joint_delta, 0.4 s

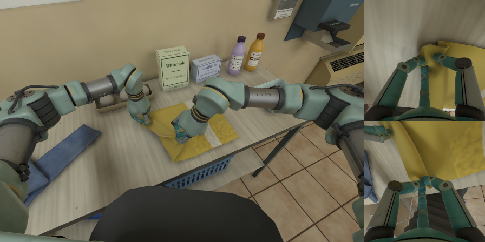R joints 80 22 -90 113 -128 80 10, 434 41 963, 8 39 -92, -50 -78 -37, 0, tips 0 -7 140, 9 -4 145, -7 -3 146. L joints 73 35 -84 81 -135 100 -2, 562 220 880, 1 -1 -100, 95 -30 1, 17, tips 0 29 146, 6 -2 148, -12 -6 148. Torso joints 422. Base. Head 5 50. Camera 102 7 1452, 64 6 -77, 9 -100 0

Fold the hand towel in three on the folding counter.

R500500500500500500500534t500513492i463488469m538485466 L497497496493500500497513t500469486i463520463m540522466 B500500500
